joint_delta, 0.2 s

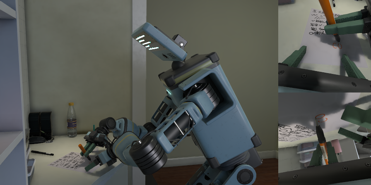R joints 55 4 -32 93 42 -57 -25, 578 55 57, 45 73 -51, -85 53 1, 14. L joints 84 41 -90 116 7 -53 -110, 525 83 16, 70 -37 -61, -47 -88 0, 96. Torso joints 379. Base. Camera 326 1211 506, -1 -99 -13, -100 1 0

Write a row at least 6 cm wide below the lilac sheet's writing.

R505496499489501506496486 L500498496494509501497500 B500500500
